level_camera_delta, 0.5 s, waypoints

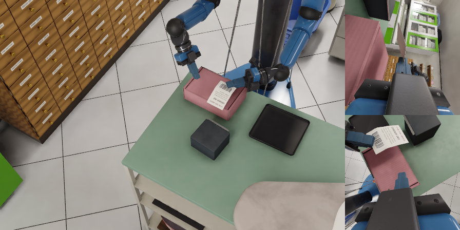R 4 1359 1137, 34 82 -47, -81 0 -58, 0. L 140 1364 1081, -97 0 -25, 0 -100 -1, 0. Base. Camera 2324, -6 82 57, 100 7 0

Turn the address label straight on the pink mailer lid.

R500500498501501501500 L474512574499498500499 B500500500
